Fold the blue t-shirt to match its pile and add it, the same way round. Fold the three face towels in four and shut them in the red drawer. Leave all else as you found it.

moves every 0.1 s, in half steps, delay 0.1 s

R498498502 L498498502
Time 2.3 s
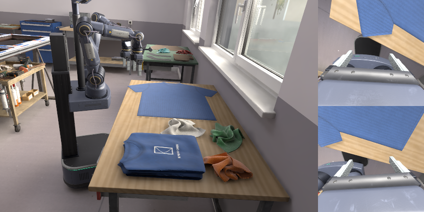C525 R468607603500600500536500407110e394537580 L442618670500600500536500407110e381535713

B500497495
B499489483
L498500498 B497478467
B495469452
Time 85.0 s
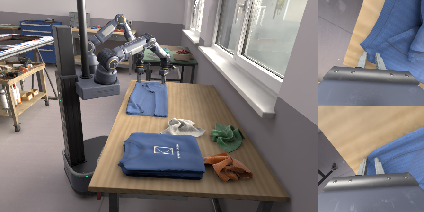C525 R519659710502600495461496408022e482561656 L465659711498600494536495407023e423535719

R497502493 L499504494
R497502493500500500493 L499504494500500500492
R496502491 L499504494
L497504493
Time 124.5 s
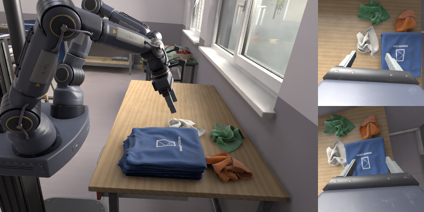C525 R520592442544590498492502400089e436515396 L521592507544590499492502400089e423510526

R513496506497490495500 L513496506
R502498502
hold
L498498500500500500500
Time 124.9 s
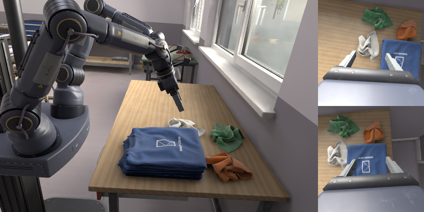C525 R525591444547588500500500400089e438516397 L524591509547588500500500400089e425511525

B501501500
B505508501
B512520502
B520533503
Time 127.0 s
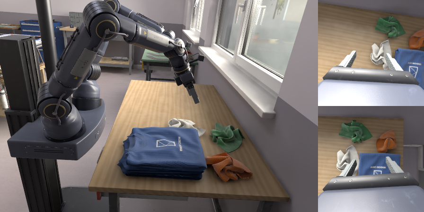C525 R544594464547588501514493401089e456518418 L539591536547588501502500400089e439511551

R528524446484470499486
R530526448484470499500
R528526448484470501496
R527526454484470501500
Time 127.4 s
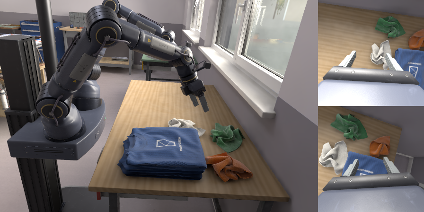C525 R550600452546589501536482409071e460522413 L539591536547588501502500400089e439511551

R526526458484470499496
R525528460484472499500
R525530462484472499496
R525530464484470499500
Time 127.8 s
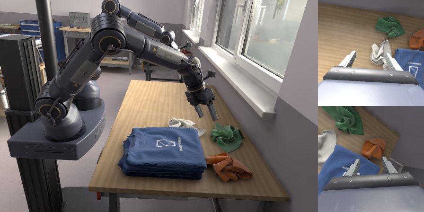C525 R555605444546589500554473420067e463526410 L539591536547588501502500400089e439511551

R524530468486470500496
R523528474486470500500
R522530478484470499496
R522532478484470499500
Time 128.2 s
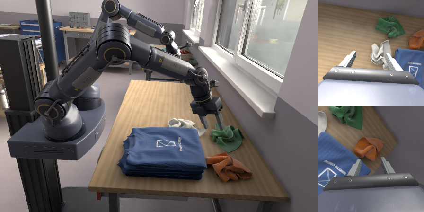C525 R561612437546589501570465438059e467531406 L539591536547588501502500400089e439511551

R522534480484470499495
R524536480484470499500
R525534484484470499496
R525536486486472500500
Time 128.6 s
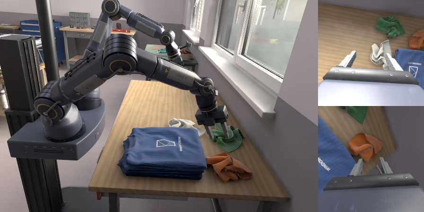C525 R566620432545589500582458461050e472538404 L539591536547588501502500400089e439511551

R524536490486470500496
R526540490484470499500
R525538494484472499500
R519530497488476498500
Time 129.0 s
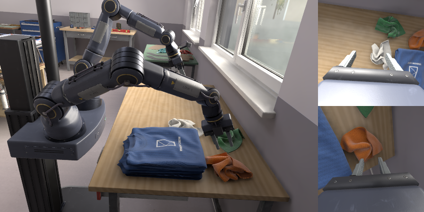C525 R572628430545589500588456485042e478547403 L539591536547588501502500400089e439511551

R513520498492482499500
R504510499496492499500
R500502500498498500497
hold
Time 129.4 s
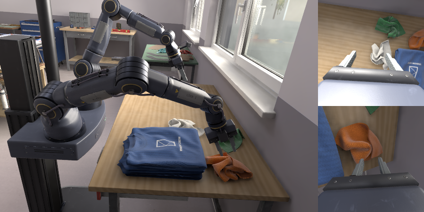C525 R576634429545589500589455500042e481552404 L539591536547588501502500400089e439511551

hold
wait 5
R498498502
hold
hold
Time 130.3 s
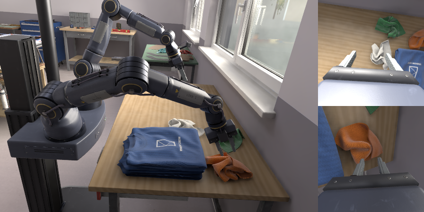C525 R576634429545589500589455500039e481552404 L539591536547588501502500400089e439511551

hold
R505506497
R511516494500500500497
R516526491
R520530489
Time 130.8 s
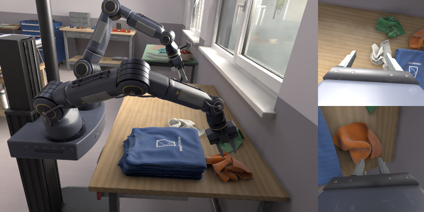C525 R577636429545589500589455500039e482554404 L539591536547588501502500400089e439511551

R519532493
R519530497
R516528499
R514528500
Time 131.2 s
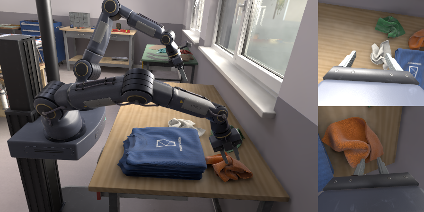C525 R582643427545589500589455500036e485562405 L539591536547588501502500400089e439511551

R512526500
R510524500
R508518501
R504512503
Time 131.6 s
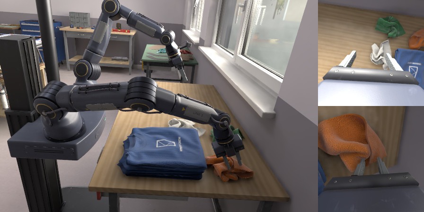C525 R585649427545589500589455500036e488569408 L539591536547588501502500400089e439511551

R500506502
hold
hold
R498500500500500500491
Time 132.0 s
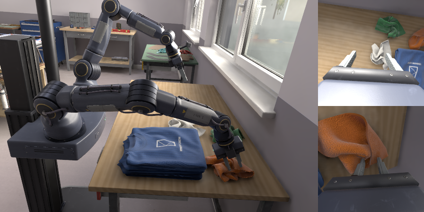C525 R586650427545589500589455500036e488570408 L539591536547588501502500400089e439511551

hold
hold
hold
R500498500500500498490
hold
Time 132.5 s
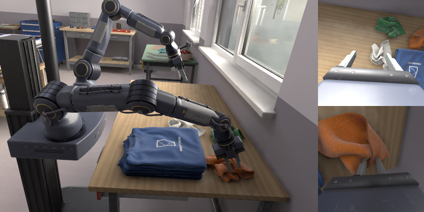C525 R586651427545589500589455500027e488570408 L539591536547588501502500400089e439511551

hold
hold
R498498500500500500491
hold
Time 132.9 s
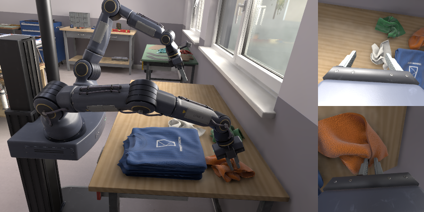C525 R586651427545589500589455500011e488570408 L539591536547588501502500400089e439511551

R498498500500500500503
hold
R498498500500500500495
hold
R498500502500500500495
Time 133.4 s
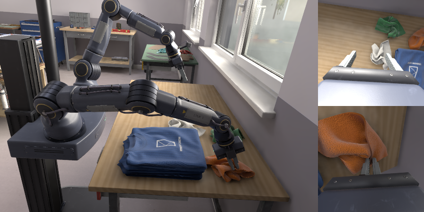C525 R586651427545589500589455500009e488570408 L539591536547588501502500400089e439511551

R496500501500500500495
R496498499500500500495
hold
hold
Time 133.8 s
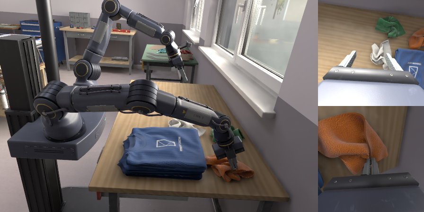C525 R586651427545589500589455500003e488570408 L539591536547588501502500400089e439511551

hold
R498498500500500500490
hold
hold
R496488501e499500496
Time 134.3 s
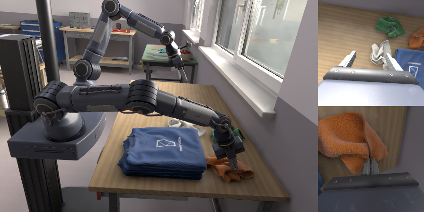C525 R586651427545589500589455500003e488570408 L539591536547588501502500400089e439511551

R492474501e494488491
R487460502
R485452505
R485446505
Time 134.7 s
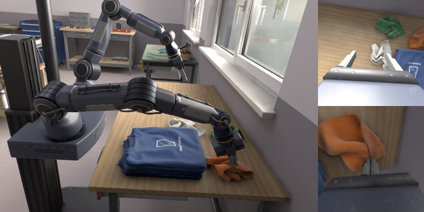C525 R585646427545589500589455500003e487567407 L539591536547588501502500400089e439511551

R483446505
R485448505
R484448507
R484448509
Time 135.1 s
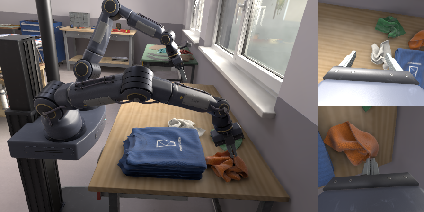C525 R582635428545589500589455500003e484558405 L539591536547588501502500400089e439511551

R484450509
R486448510
R486448512
R488458510
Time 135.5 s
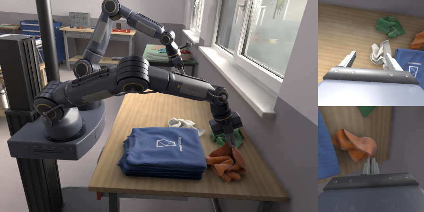C525 R579624430545589500589455500003e481551405 L539591536547588501502500400089e439511551

R491470506
R493486503
R496494501
hold
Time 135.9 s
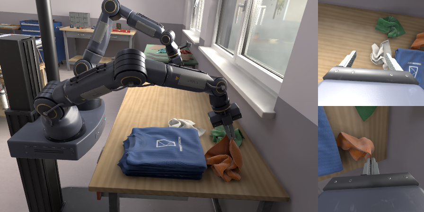C525 R577617432545589500589455500003e479547406 L539591536547588501502500400089e439511551

hold
hold
hold
hold
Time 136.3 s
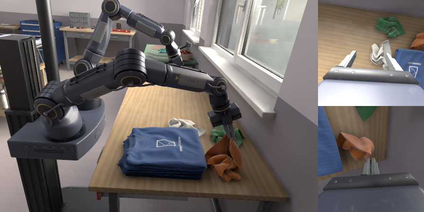C525 R577617432545589500589455500003e479547406 L539591536547588501502500400089e439511551

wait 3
R500484502500500498500 L495498503500508500500
R500470502501500496500 L493498505502516502493
R502452502499500494500 L488500508501524504500
R504442503499500492500 L484500509501532504488
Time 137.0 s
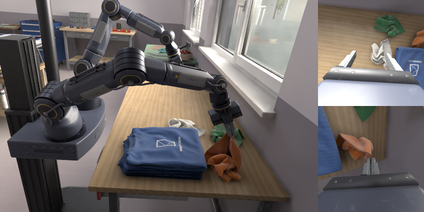C525 R577613432546589500589454500003e477544406 L538591537545589498494501400089e439511553

R504436503501500492500 L484500511501536504500
R502436502501500492500e490486498 L484500511501536504495
R501436504499500494500e492488501 L484500511501536504500
R501436504499500494500 L482500511501536504495
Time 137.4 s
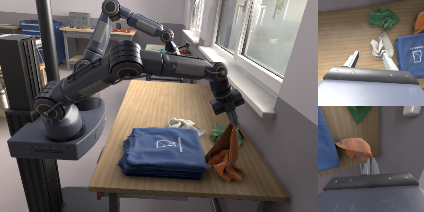C525 R578602433551586501586449500003e475541406 L535591539541590489471501404073e438512557

R501436506501500492500 L484500509503534505500
R499438504501500492500 L484502509503534505495
R500438502499500492500 L484502509501536504500
R499438504499500492500 L482502511501536504497
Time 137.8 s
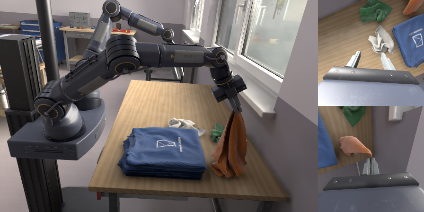C525 R579588434555583500583445500003e473537407 L532592541534592480447501415063e438514561

R497438506499500492500 L482500511499534504500
R497436504501500492500 L482502509498534502500
R497438504501500494500 L484502507494534497500
R497436506499500494500 L484500507491534496496
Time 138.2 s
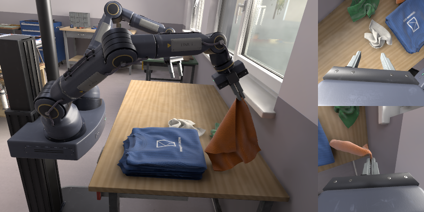C525 R579573435560580500580440500003e470533409 L528593544525592470424499435060e438516565

R494436509499500492500 L482500507491534496500
R492438509501500492500 L482502507491534496500
R493438507501500492500 L483502505491534496500
R494440509499500492500 L485504505489534494497
